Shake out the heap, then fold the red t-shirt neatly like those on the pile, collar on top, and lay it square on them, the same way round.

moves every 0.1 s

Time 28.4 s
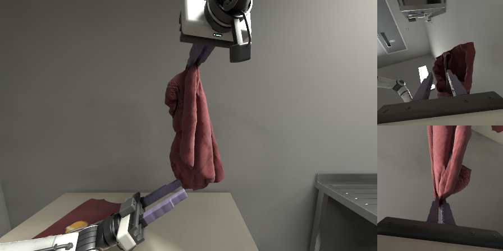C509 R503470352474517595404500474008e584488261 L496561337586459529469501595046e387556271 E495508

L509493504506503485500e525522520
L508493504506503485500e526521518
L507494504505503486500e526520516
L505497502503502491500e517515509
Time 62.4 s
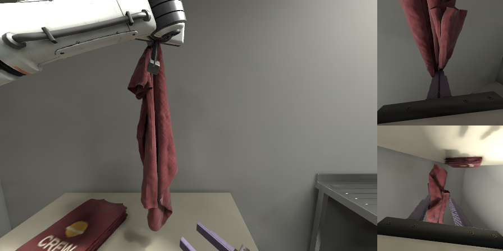C509 R500597332427497568432490427061e602619236 L468446366467474591406500466002e434500271 E495508

R490494495492496511500e501498506
R489492494490495514500e499500506
R487490493488494516500e498500506 L500500500
R486489492487494518500e498500507
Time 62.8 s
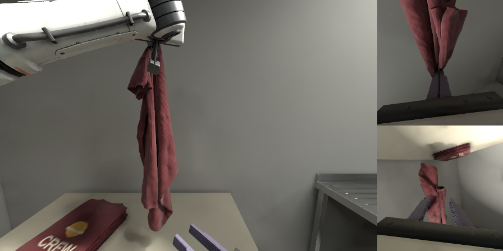C509 R496594330424492564441467426061e602619238 L468446366467474591406500466002e434500271 E495508

R486487491486493520500
R485487490484491521500
R485485490482490522500
R485485490480489523500e497499510
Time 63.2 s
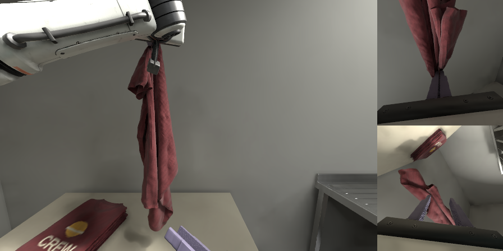C509 R489587325420481557470430435061e600619241 L468446366467474591406500466002e434500271 E495508

R486484489478488525500e498498511
R487483489476487526500e498499511
R487483490475486526500e496499512
R488482490473485526500e496498512
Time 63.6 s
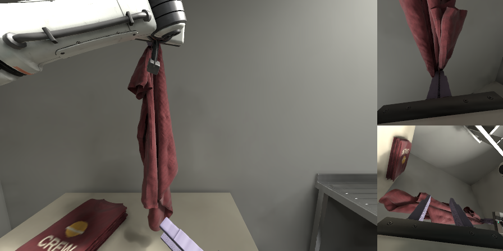C509 R484580321419470551508409460061e598619246 L468446366467474591406500466002e434500271 E495508

R489482490472483527500e496498513
R490483491471482528500e496498513
R491484493470481528500e495497514
R493485494468480528500e496497514
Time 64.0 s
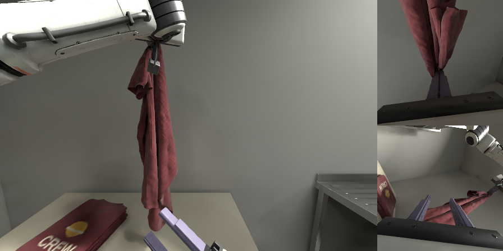C509 R479572317422457545555418516061e596619251 L468446366467474591406500466002e434500271 E495508

R494486495467479528500e496497514
R495487498467478528500e495496514
R495489500467478527500e494496514
R496491501467478527500
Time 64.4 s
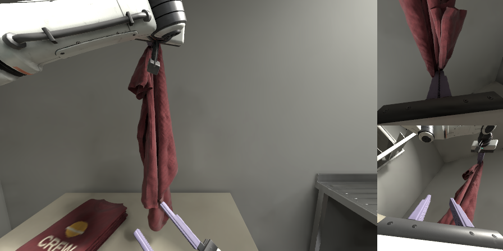C509 R476567316428447545566467568061e594617257 L468446366467474591406500466002e434500271 E495508

R497494502466477527500
R498496504466477527500e495495514
R498499506466478527500e495494514
R498501508467478527500e494495514
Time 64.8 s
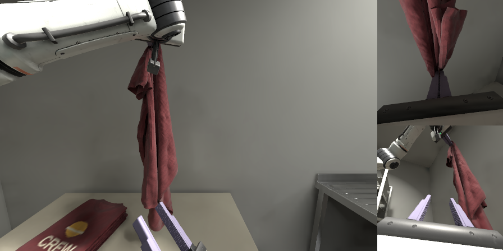C509 R476566318434443549543524587061e591615263 L468446366467474591406500466002e434500271 E495508

R498503509467478527500e494495513
R498506510468479526500e494494513
R499509511469481525500e495493512
R499511512469482525500e495494512
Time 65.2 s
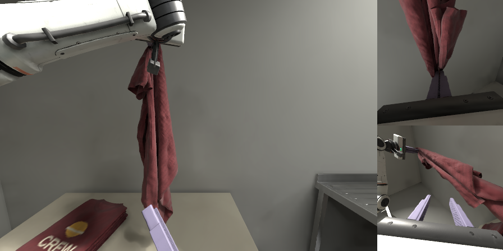C509 R475569323441444558491576564061e589612269 L468446366467474591406500466002e434500271 E495508

R500512512470483525500e495494512
R500514513471484524500e495493511
R500515513472485524500e495493511
R501516512474487524500e495493511
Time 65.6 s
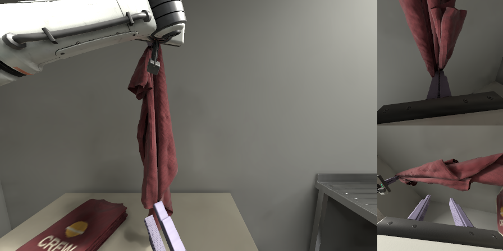C509 R475574328445450566454585526061e587609274 L468446366467474591406500466002e434500271 E495508

R502518512475489522500e495493510
R502518512476490521500e496493510
R503517511478492521500e496493509
R504518511480493520500e496493509
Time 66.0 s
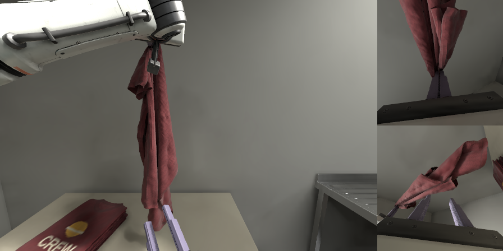C509 R476583334450459576425564486061e585606278 L468446366467474591406500466002e434500271 E495508

R504517510481494519500e496493508
R505517509482496517500e496494507
R505516509484497516500e497494507
R505515508486497515500e497494507
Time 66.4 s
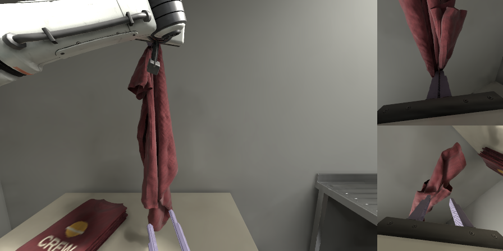C509 R478590338455467583413536467061e583603282 L468446366467474591406500466002e434500271 E495508

R505514507487498514500e498495506
R505512507489499513500e498495505
R505511506491499511500e498495504
R505510505492499510500e499496504
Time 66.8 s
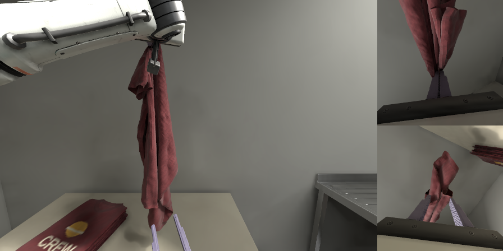C509 R480596341459472587409514461061e582601284 L468446366467474591406500466002e434500271 E495508

R505508504493500508500e499497503
R504507503494500506500e499497503
R502505502496500505500e499497502
R502504502497500504500e499499501
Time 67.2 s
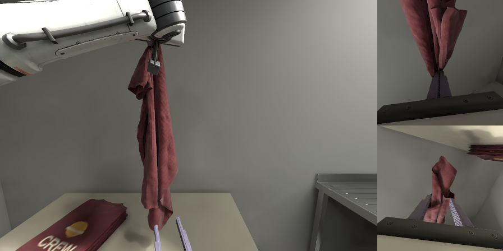C509 R482599342461475589408502460061e582600285 L468446366467474591406500466002e434500271 E495508

Re500499501
R501501500499500501500
hold
hold
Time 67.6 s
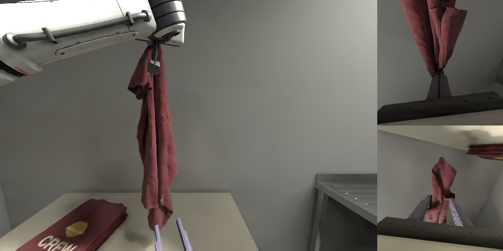C509 R482599342462476589408500460061e582600285 L468446366467474591406500466002e434500271 E495508

hold
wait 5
R491497501501504500497
R482494501501508500500
R478493500501509500500
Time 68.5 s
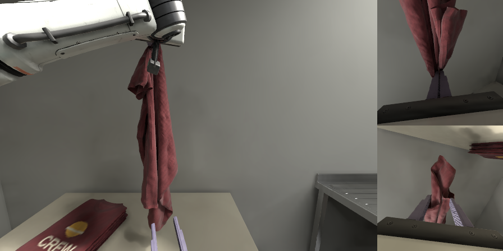C509 R478598342467475591406500466061e575602286 L468446366467474591406500466002e434500271 E495508

R479494500501509500500
R480494501501509500500e460505499
R480494501501509500500e459502498
R480494501501509500500e459502496
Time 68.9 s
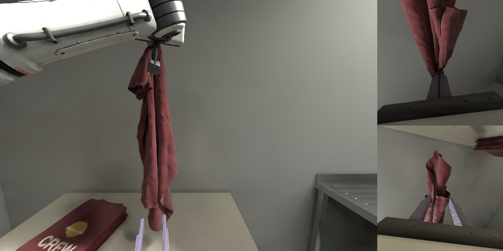C509 R469595343480473594402500479058e557605285 L468446366467474591406500466002e434500271 E495508

R481494500501509500500e462501494
R488496500500505500497
hold
R501501500500500500500
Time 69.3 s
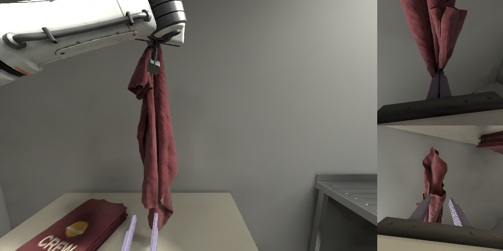C509 R464593343488472595401500488058e547605283 L468446366467474591406500466002e434500271 E495508

hold
hold
hold
hold
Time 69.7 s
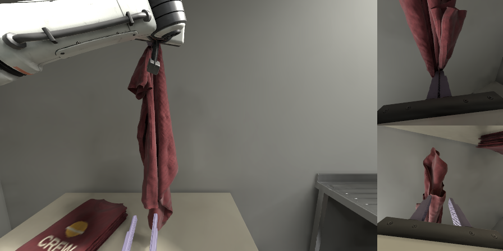C509 R464593343488472595401500488055e547605283 L468446366467474591406500466002e434500271 E495508

hold
hold
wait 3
R499496507
R499493515500500500503
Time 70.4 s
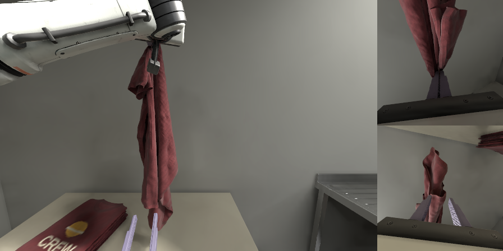C509 R464593344488472595401500488055e547605283 L468446366467474591406500466002e434500271 E495508

R498492518
R498492517
R498492517
R498493517
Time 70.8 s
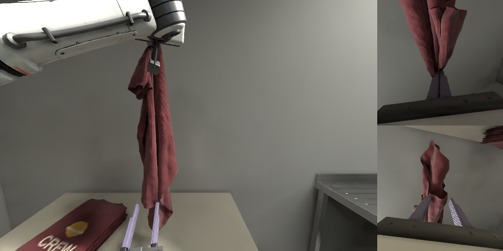C509 R463589352488472595401500488058e546602285 L468446366467474591406500466002e434500271 E495508

R498492517
R498492515e498491506
R499496509
R500499503
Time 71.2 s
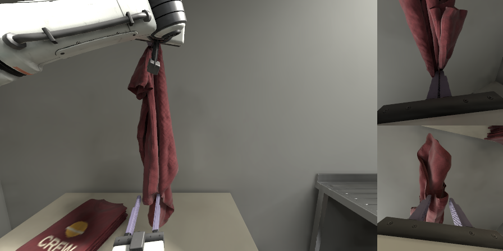C509 R462586358488472595401500488058e545599287 L468446366467474591406500466002e434500271 E495508

hold
R501500500500500500460
R500500500500500500460
R500500500500500500460
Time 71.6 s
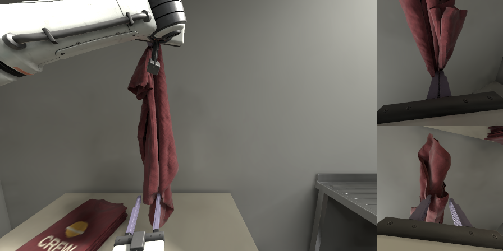C509 R462587358488472595401500488058e545599287 L468446366467474591406500466002e434500271 E495508

hold
R500500499500500500460
R500500499500500500490
R500500500500500500495
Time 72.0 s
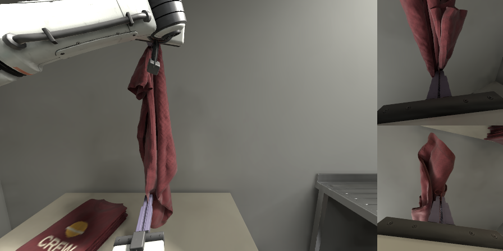C509 R462587358488472595401500488004e545599287 L468446366467474591406500466002e434500271 E495508

hold
hold
hold
hold
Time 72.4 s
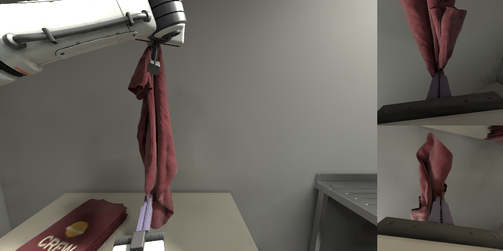C509 R462587358488472595401500488003e545599287 L468446366467474591406500466002e434500271 E495508

hold
hold
hold
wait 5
R515493498499500495500 L496503501500502494500
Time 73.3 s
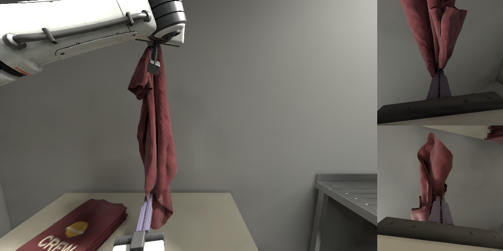C509 R462587358488472595401500488003e545599287 L468446366467474591406500466002e434500271 E495508

R529487497497501490500 L492506502500504487500
R535484498497501488500e541491511 L491508503500505485500e490502500
R535484497497501488500e539488510 L491508503500505485500
R534484497497501488500e538487508 L489507502500505485500
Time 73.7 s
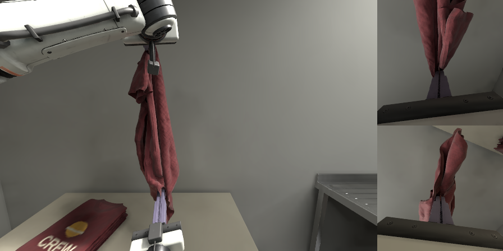C509 R476580357484479597402516488003e562596292 L464449367468481593406520472002e430501271 E495508

R534485497497501488500e536486505 L490507503500506485500
R535485497497501489500e535485503 L491507503500505485500
R535485497497501489500e534483502 L491508503500505485500
R534485497497502488500 L491507502500505485500
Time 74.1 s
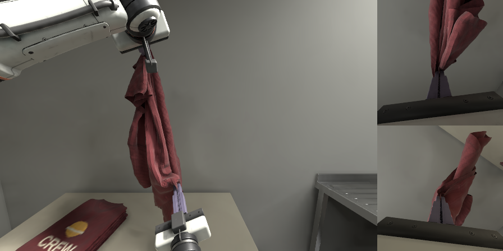C509 R492574355482487598406533487003e578589293 L460453368472488595411541480002e425503272 E495508

R534484498497502488500 L491507503500505485500
R534485497497501488500 L491507503500505484500
R535485497497501488500e535476495 L492507503500506485500
R535485497497501488500 L491507502500506485500
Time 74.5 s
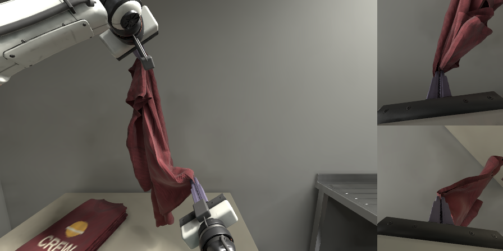C509 R507567354482495598414549487003e593580292 L456456370478494597422561486002e420507274 E495508

R533483498497501488500 L491508502500505485500
R528477503497500488500 L489511501499502487500
R522470509497500488500 L487512499498500489500
R519467511498500487500e519466495 L485513498497500489500
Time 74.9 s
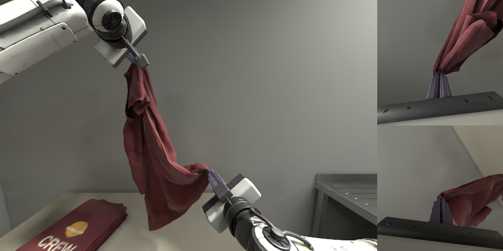C509 R519557356482503598424564484003e605568288 L451461370482499598435575489002e415511274 E495508

R519466511498499487500 L486514497496500489500
R520466510497499487500 L486514497496499489500
R520466510497499487500 L487514497496499490500
R519467511498499488500 L486514498496499489500e489504497
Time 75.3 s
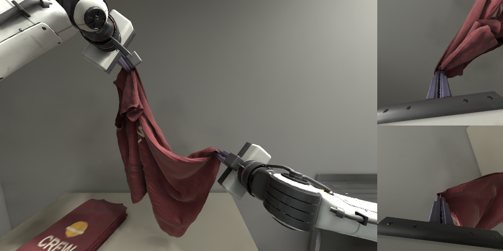C509 R527544360482509598437575481003e612555285 L446466369482507598447583484002e411514275 E495508

R519467511498499488500 L486514498497499489500
R520466510497499487500 L486513497497499489500
R520466510497499487500 L486514497496500489500
R520466510498499487500 L486513497496500490500
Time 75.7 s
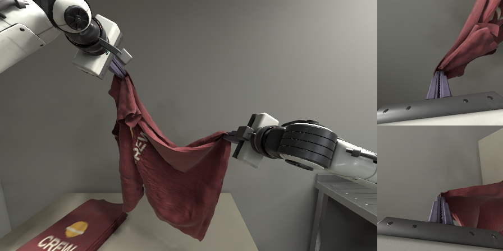C509 R536527365483518597455586476003e615545282 L439473368483516597463591479002e406516274 E495508

R520466510498499487500 L486514498497499490500
R520466510498499487500 L487514498497499489500
R519467510498499487500 L487514498496499489500
R520467510498500487500e493478499 L486514497496499489500
